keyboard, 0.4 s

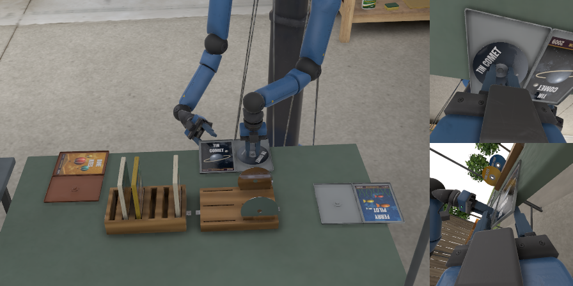R -53 1296 1630, 50 0 -86, -53 79 -31, 52. L 112 1286 1545, 0 100 0, -100 0 -3, 25. Base. Camera 1303, -1 63 78, 100 2 0

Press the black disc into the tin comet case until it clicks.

L> f11
